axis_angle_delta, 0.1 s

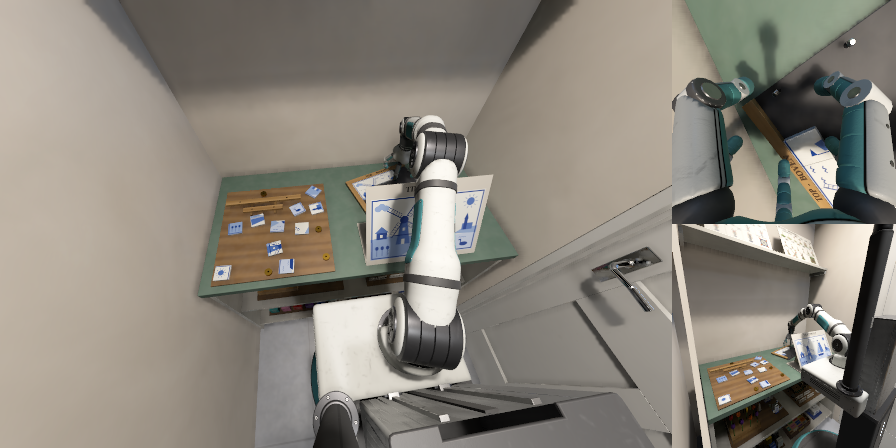R 780 -239 47, 21 -15 -97, -28 94 -21, 115, tips 0 -65 147, 62 -20 146, 37 54 146, -39 53 146, -62 -20 146. Base. Head -8 56. Camera 14 176 778, 55 -8 -83, -13 -99 0

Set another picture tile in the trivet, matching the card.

position: -0.1 0.0 1.2; rotation: 0.27 0.59 -0.76 0.1; gripper: 11.5; thumb: 0.0 0.0 0.0; index: 0.0 0.0 0.0; middle: 0.1 -0.1 0.0; ring: 0.0 0.0 0.0; little: 0.0 0.0 0.0
base: 0.0 0.0 0.0
head: -0.1 0.0
